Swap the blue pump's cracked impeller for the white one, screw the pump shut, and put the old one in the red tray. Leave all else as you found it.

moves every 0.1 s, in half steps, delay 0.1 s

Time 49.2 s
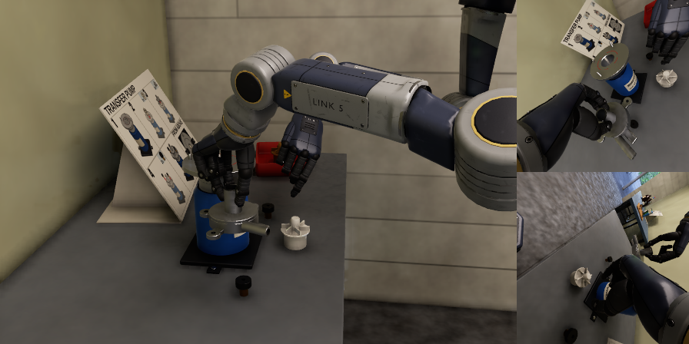C522 R515606493466594501499500400029t515516624i515577626m507543574r490540566l479539560e602577515 L487587446500600500558500419020t515472624i523437625m506437625r490457555l478458550e557544372

R505528463499488501500
R502526489
R503516500
hold
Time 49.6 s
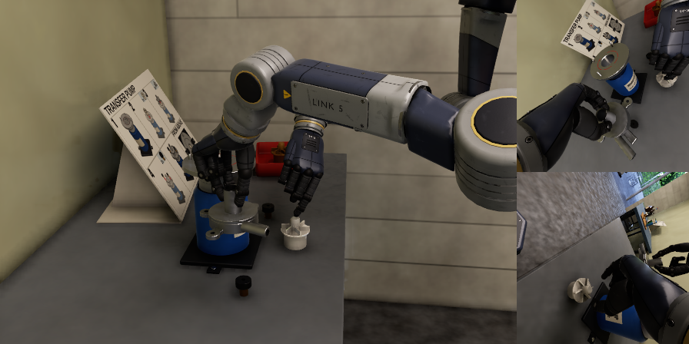C522 R515611488466594498505500400029t515516624i515577626m507543574r490540566l479539560e602577515 L487587446500600500558500419020t515472624i524438625m506438625r490457555l478458550e557544372

hold
hold
R501504501t500505500i500494500
R500512503
R502518504t500505500i500493500
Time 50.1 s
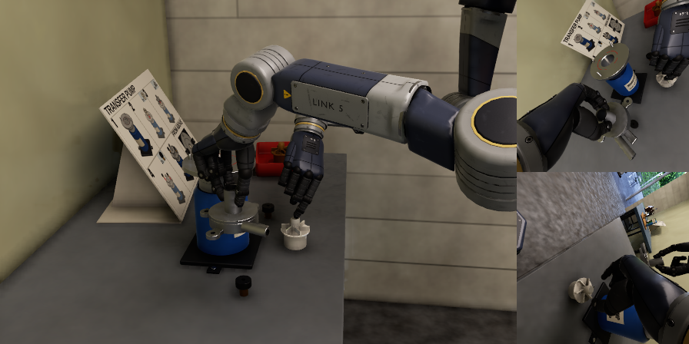C522 R515613488466594498504500400024t515519625i515573626m507543574r490540566l479539560e602577515 L487587446500600500558500419020t515472624i524438625m506438625r490457555l478458550e557544372

R502522504t500504500i500493500
R503522503t500504500i500493500
R503520503t500504500i501493500
R501516501t500505500i501493500
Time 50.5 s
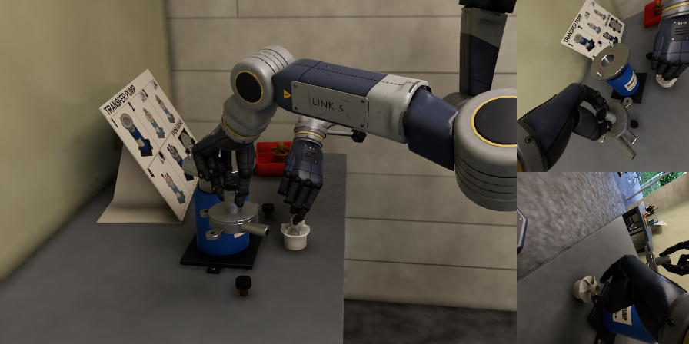C522 R515618489466594498505500400015t515524625i515565626m507543574r490540566l479539560e603577516 L487587446500600500558500419020t515472624i524438625m506438625r490457555l478458550e557544372

R501510501t500505500i501493500
R503504500t500505500i501493500
Rt500505500
Rt500501500i500497499
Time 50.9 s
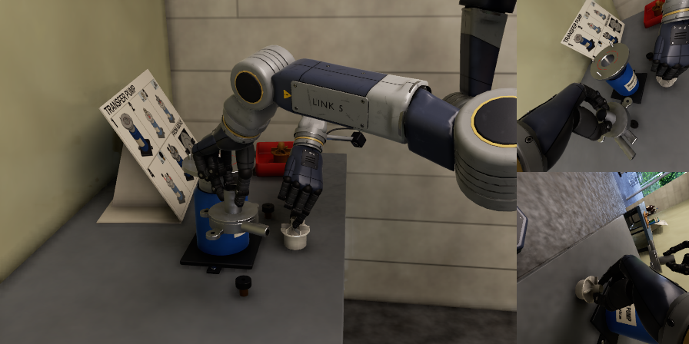C522 R515619488466594498504500400008t515528625i516559626m507543574r490540566l479539560e603577516 L487587446500600500558500419020t515472624i524438625m506438625r490457555l478458550e557544372

Rt501505498i501493497m500500499r500500499l500500499
Rt501510497i502489496m500500497r500500497l500500498
Rt501513496i502487495l501500497
R501498501i502488496m500500497r500500497 Lt504477492
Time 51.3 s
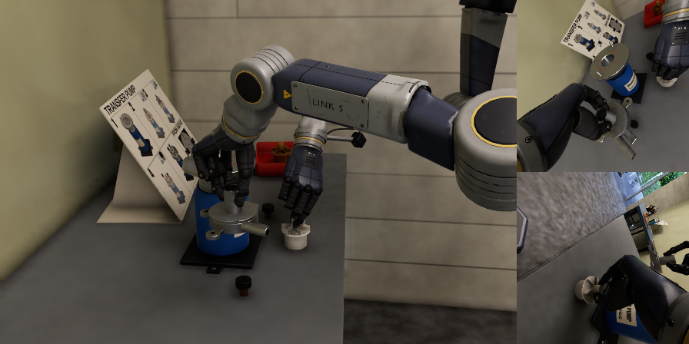C522 R515620488466594498504500400006t515529624i516557626m507544572r490540564l479539558e603577516 L487587446500600500558500419020t515472624i524438625m506438625r490457555l478458550e557544372

Rm500500497r500500497l501500497
Rm500500497r500500497
Rm500500497r500500497l500500498
R501496501m500500497r500500497l500500498
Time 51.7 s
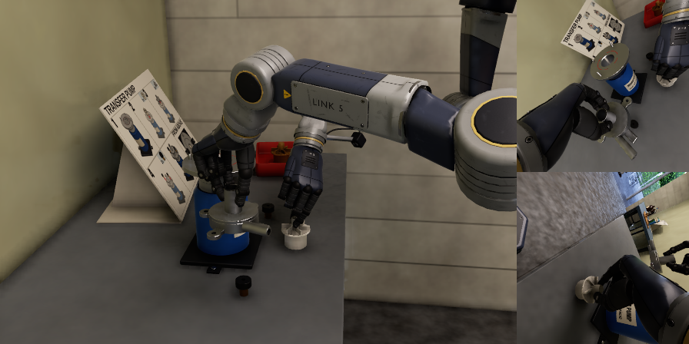C522 R515619488466594498504500400006t515530624i517557626m507544569r491540561l480539555e603577516 L487587446500600500558500419020t516472624i524438625m506438625r490457555l478458550e557544372

R501480501
R501462501m500500497r499501498l500501498
R501438501e487496488
R501418501
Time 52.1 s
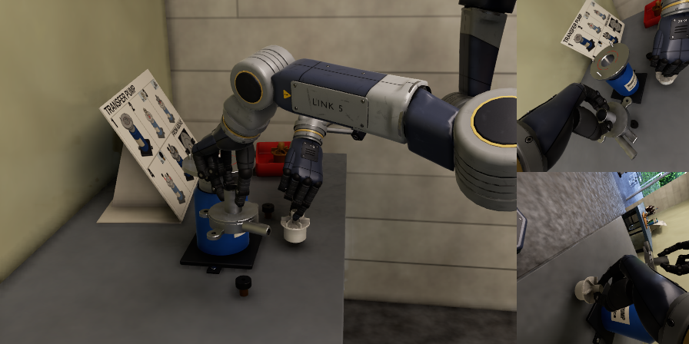C522 R515612489466594498504500400006t515530624i517557626m507544565r490541558l479540552e602577515 L486587446500600500558500419020t516472624i524438625m506438625r490457555l478458550e557544372

R499406499500502500500m500501498r500501499l500501499
R494402500
R489398500500502500500
R484398499500502500500t502511497r500501499l500501499
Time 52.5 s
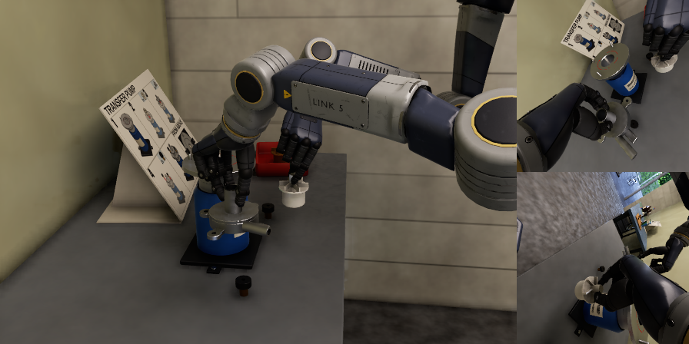C522 R513591488465594499503500400006t515530624i517557626m507545563r490541557l478541552e594575512 L487587446500600500558500419020t516472624i524438625m506438625r490457555l478458550e557544372

R479402499501504499500
R472404498
R462408497500502500500
R450414497 Lt502477492
